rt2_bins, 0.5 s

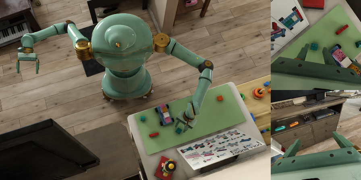R 182 -641 155, 93 -12 -36, -9 -99 10, 110. L 650 308 100, 30 -25 -92, -65 -76 0, 48. Base. Camera 937 5 1635, -35 3 -94, 11 99 -1

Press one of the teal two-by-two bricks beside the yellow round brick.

0 128 128 128 128 128 128 0 130 130 107 128 128 125 143 128 128 128
